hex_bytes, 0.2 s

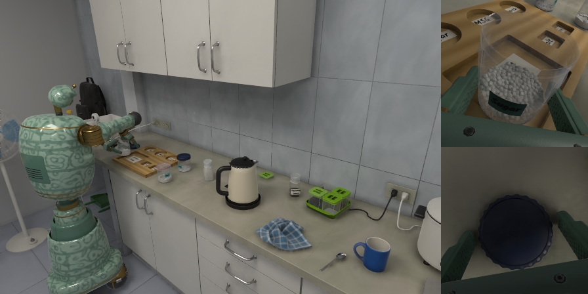R -694 798 2097, 32 88 34, 74 -1 -67, 99. L -694 746 1871, 90 38 -20, -21 0 -98, 78. Base. Camera 818, -1 37 93, 100 3 0

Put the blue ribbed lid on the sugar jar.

8008098058107368051AC800800800800800800630800800800
